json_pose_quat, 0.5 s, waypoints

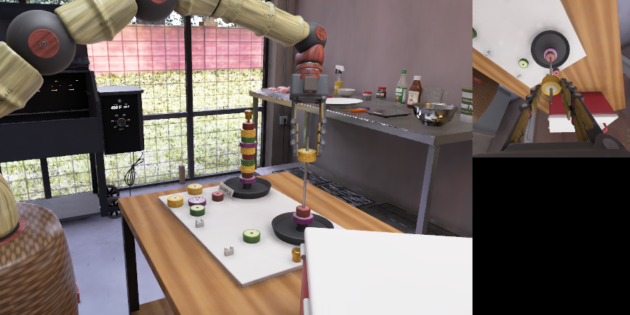R 734 -127 237, -25 -35 -90, 81 -59 0, 43. Camera 117 -834 487, 49 82 -29, 86 -51 1
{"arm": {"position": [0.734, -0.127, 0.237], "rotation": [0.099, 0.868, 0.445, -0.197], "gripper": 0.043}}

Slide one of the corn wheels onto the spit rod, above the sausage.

{"arm": {"position": [0.732, -0.126, 0.124], "rotation": [0.094, 0.868, 0.446, -0.197], "gripper": 0.037}}
